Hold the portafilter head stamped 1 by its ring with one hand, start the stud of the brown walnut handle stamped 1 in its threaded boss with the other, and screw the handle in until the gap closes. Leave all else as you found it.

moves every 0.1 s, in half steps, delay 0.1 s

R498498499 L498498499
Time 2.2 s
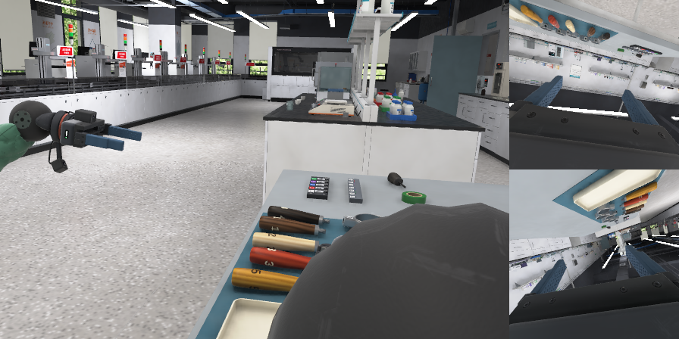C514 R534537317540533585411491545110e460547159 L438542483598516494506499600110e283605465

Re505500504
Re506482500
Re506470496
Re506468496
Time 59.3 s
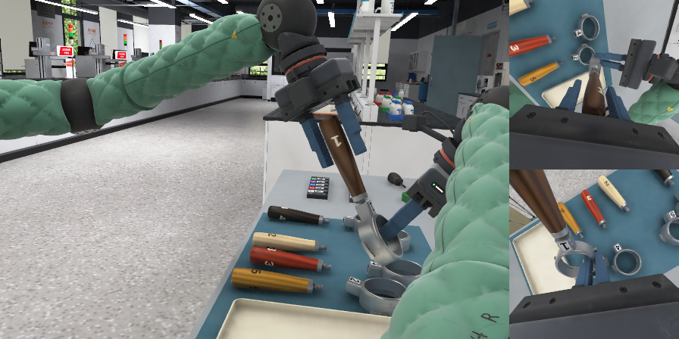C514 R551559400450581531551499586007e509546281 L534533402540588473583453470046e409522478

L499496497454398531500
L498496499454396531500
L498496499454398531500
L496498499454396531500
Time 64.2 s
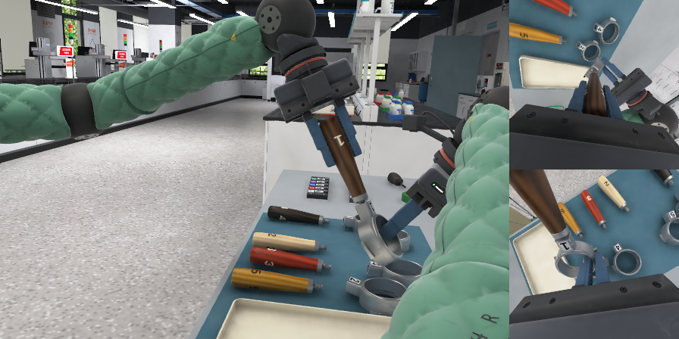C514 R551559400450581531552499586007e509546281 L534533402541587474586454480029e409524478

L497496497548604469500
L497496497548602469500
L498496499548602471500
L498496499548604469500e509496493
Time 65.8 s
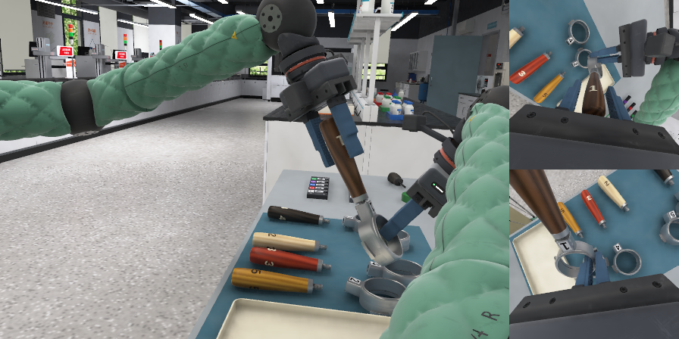C514 R551559400450581531551499586007e509546281 L534533402540588474559453435046e409523478

L499496497454398531500e509504493
L498496499454398531500
L498496499452396531500
L499494497454398529500
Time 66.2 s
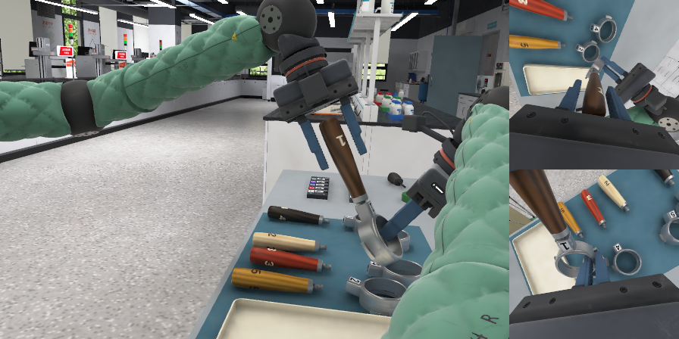C514 R551559400450581531551499586007e509546281 L534533402540588474592461508046e409523478

L497496497454396531500
L497496497454398531500
L498498499454398531500
L498498499454396531500
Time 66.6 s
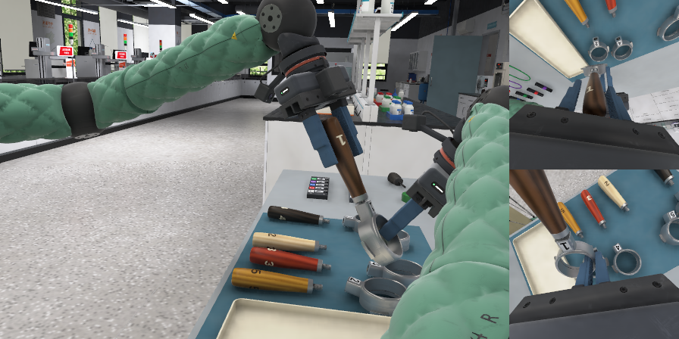C514 R551559400450581531551499586007e509546281 L534533402540588474564494577046e410524478

L498498499454398531500
L497496497452396531500
L499496497452396531500
L498496499454396531500
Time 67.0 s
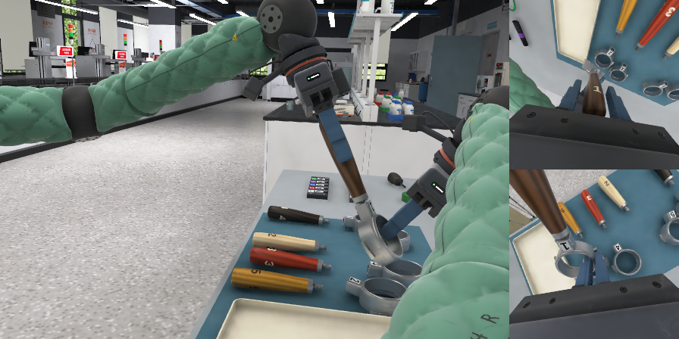C514 R551559400450581531551499586007e509546281 L534533402540588473494532595046e410526478

L498496499454398531500
L497496497454398531500
L497498497454396531500
L498498499454396531500
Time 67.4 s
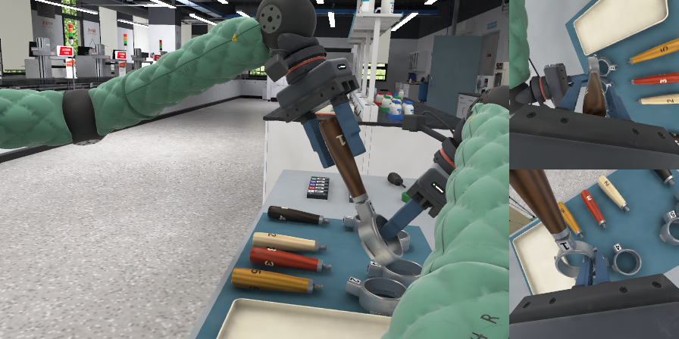C514 R551559400450581531551499586007e509546281 L534533402540588473429548551046e410528477

L498496499454396531500
L498496499454398531500
L499496497451396532500
L499498497454398531500
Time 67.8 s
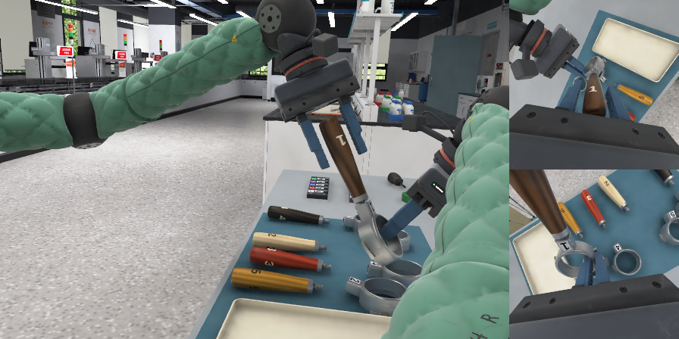C514 R551559400450581531551499586007e509546281 L534533402540588473411530465046e411530476

L497496497465424523500
L496496499485464511500
hold
L499498497500500500500
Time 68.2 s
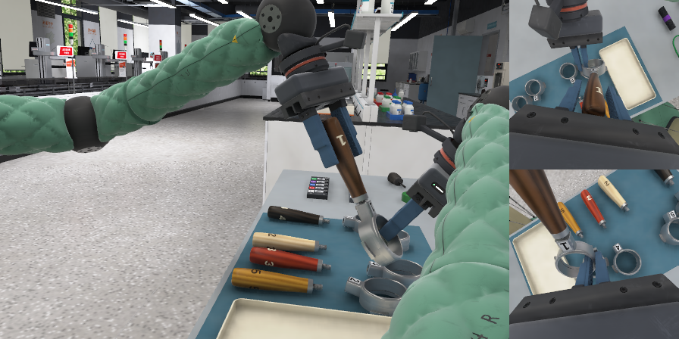C514 R551559400450581531551499586007e509546281 L534533402540588474427513433046e411531476

L499498497500502500460
L499498497499502497460
L499496497499502497460
L499498497513528490460
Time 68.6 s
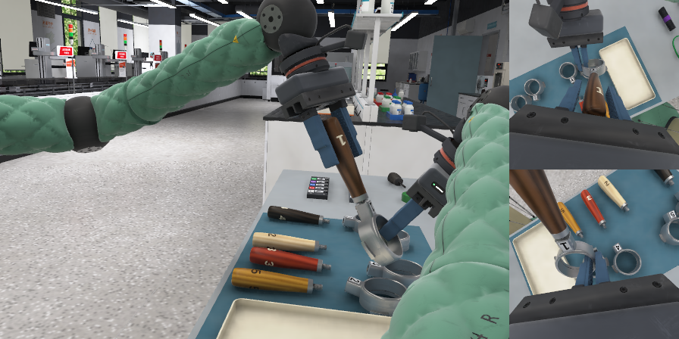C514 R551559400450581531551499586007e509546281 L534533402541587473426514434029e411531476

L499496497532568478490
L497498497544596470490
L497498497547604467490
L499496497547602467500
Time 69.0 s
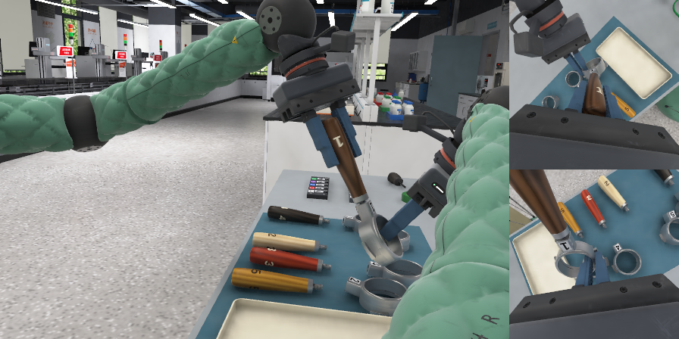C514 R551559400450581531551499586007e509546281 L534533402540587473409536480029e411530477

L499496497547604467500
L499496497547602467500
L499498497547604467500
L499496497547604467500
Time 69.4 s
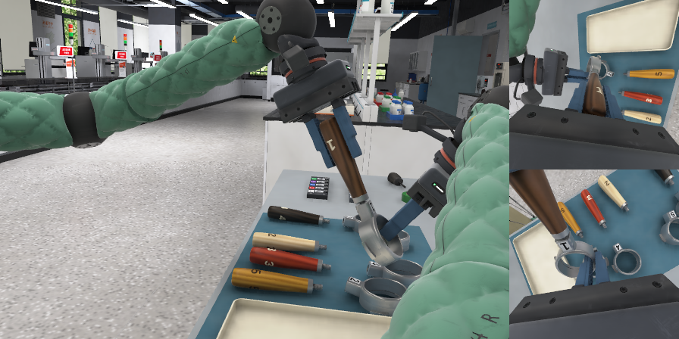C514 R551559400450581531551499586007e509546281 L534533402540587473433548557029e410528477

L499498497547602467500
L499498497547604467500
L499498497547604467500
L499496497547602467500
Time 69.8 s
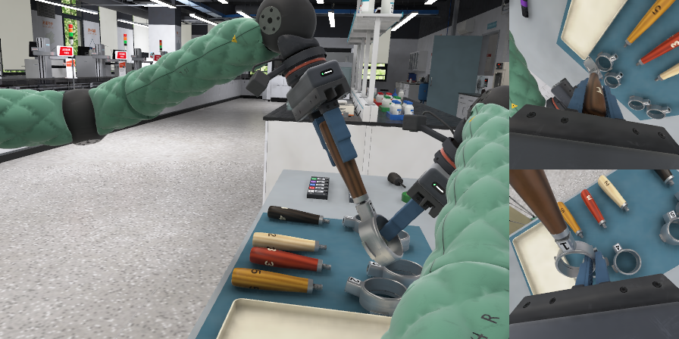C514 R551559400450581531551499586007e509546281 L534533402540588473501528596029e410527477

L499496497547602467500
L499496497546604469500
L499496497546602469500e503498497
L497498497547604467500
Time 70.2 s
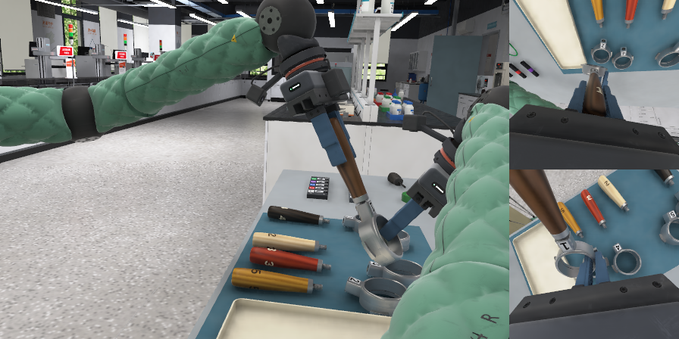C514 R551559400450581531551499586007e509546281 L534533402540588474568490573029e409525478

L497498497547604467500
L497498497546604469500
L499496497546604469500
L499496497546604469500
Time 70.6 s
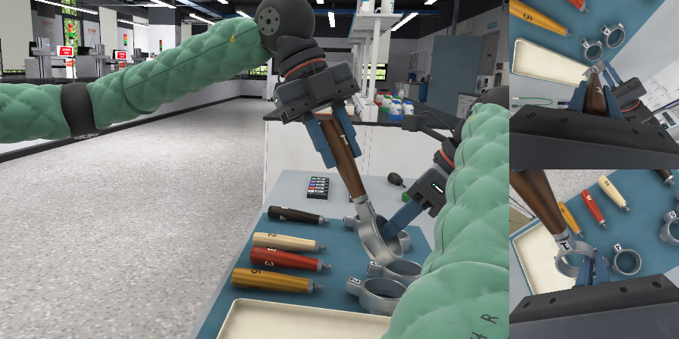C514 R551559400450581531551499586007e509546281 L534533402541587473591458501029e409524478

L499496497546602469500
L497496497549604468500
L497498497549604468500
L497498497546604469500
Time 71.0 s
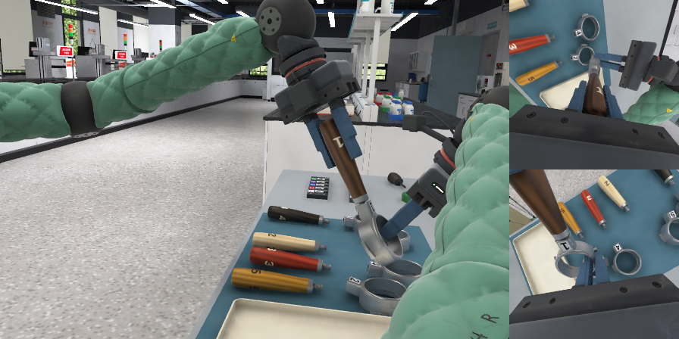C514 R551559400450581531551499586007e509546281 L534533402541587473553453429029e409523479

L499498497546602469500
L499496497549604468500
L499496497546602469517
L499496497535576477500
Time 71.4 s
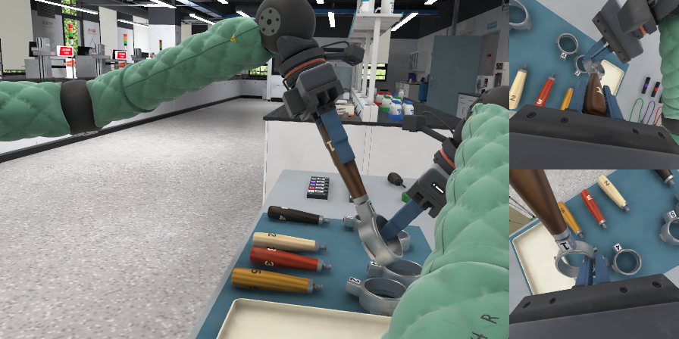C514 R551559400450581531551499586007e509546281 L534533402541587473481479404029e409522479

L497498497517534489500
L497498497492482505500
L498496499469436520500e509506493
L498496499457408528500
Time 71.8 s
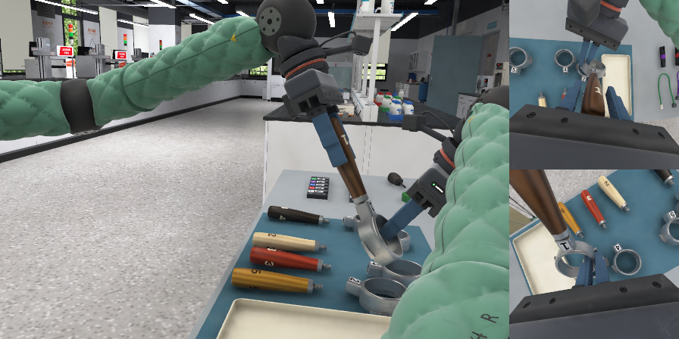C514 R551559400450581531551499586007e509546281 L534534401541587473469485406046e409522479

L498496499454398531500
L497498497454398531500
L499496497452398531500
L499496497452398531500
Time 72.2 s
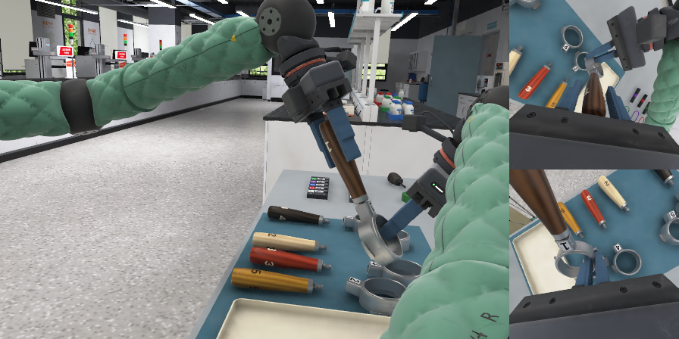C514 R551559400450581531551499586007e509546281 L534533402541587473541456420046e409523479

L498496499451398532500
L496496499451398532500
L497498497454398531500
L499498497454398531500
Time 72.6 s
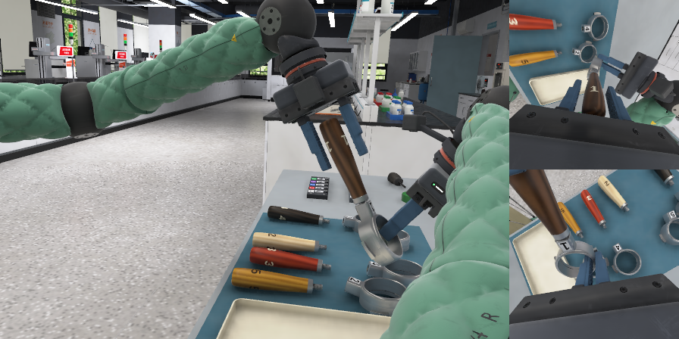C514 R551559400450581531551499586007e509546281 L534533402541587473588455486046e409524478

L499496497451396532500
L498496499452398531500
L498496499454400531500
L498496499454398531500e513508490
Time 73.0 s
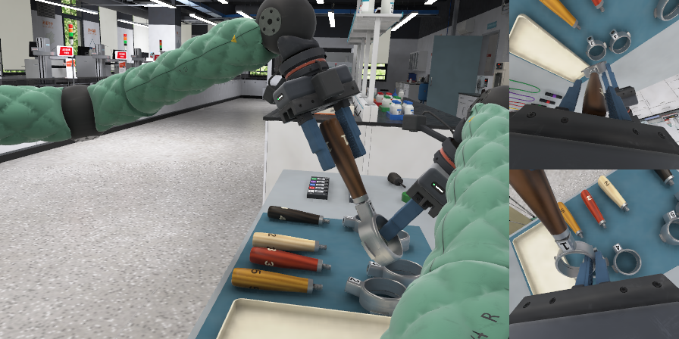C514 R551559400450581531551499586007e509546281 L534533402541587473577483562046e409526478

L497496497454398531500
L497496497451396532500
L497498497452400531500
L498498499453398533500
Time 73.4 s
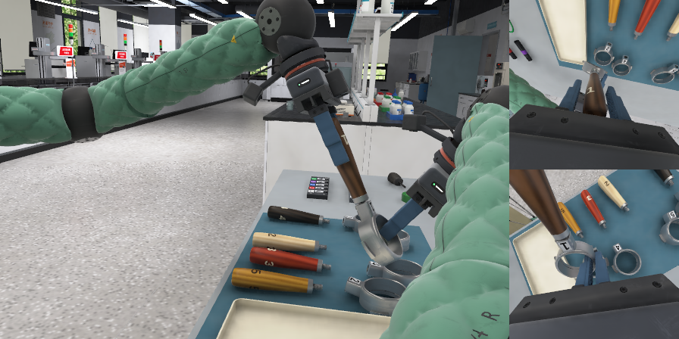C514 R551559400450581531551499586007e509546281 L534533402541587473516523596046e410527478

L498498499453396533500
L499496497451396532500
L499496497452398531500
L498496499454398531500e513510490
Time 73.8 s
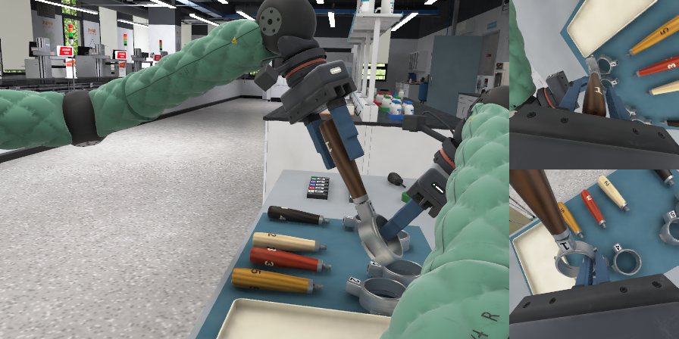C514 R551559400450581531551499586007e509546281 L534533401541587472437549560046e410529477

L498496499453398533500
L496496499453396533500
L498496499451396532500
L499496497451396532500
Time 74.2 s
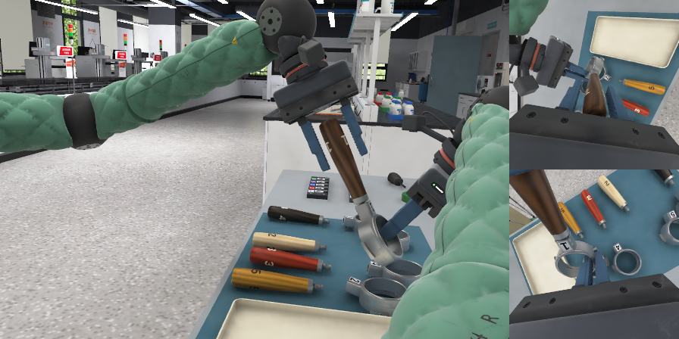C514 R551559400450581531551499586007e509546281 L534533402541587473409541495046e411530477

L499498497454398531500
L497496497465422525500
L496498499482460512500
hold
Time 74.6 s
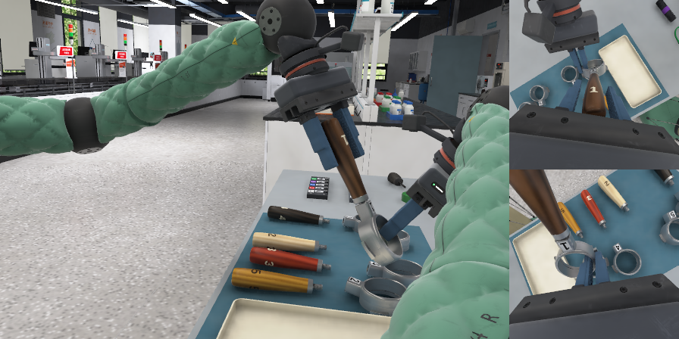C514 R551559400450581531551499586007e509546281 L534533402541587473426515435046e411532476

hold
L499496497500502500460
L499496497500502500460
L499496497503508497463
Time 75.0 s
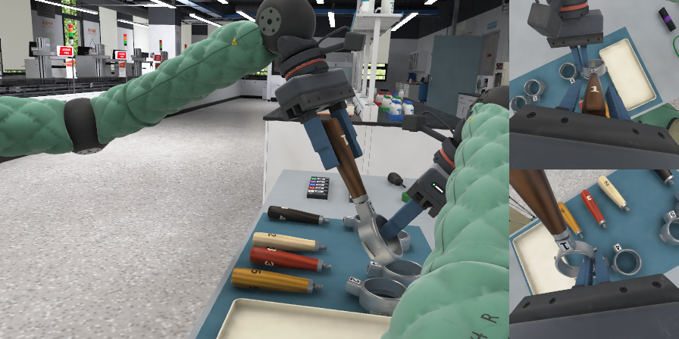C514 R551559400450581531551499586007e509546281 L534533402540587473426514434029e411532476

L497496497518540488500
L496496499535576475500
L496496499546600469500
L498496499547604467500
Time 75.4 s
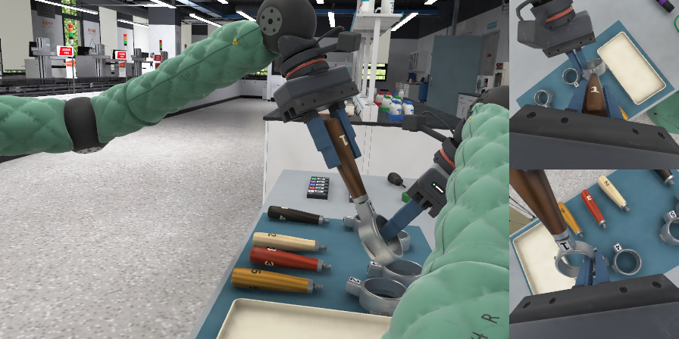C514 R551559400450581531551499586007e509546281 L534534402541587473411531467029e411531477

L499496497546602469500
L499496497547604467500
L499496497547602467500
L498496499547604467500
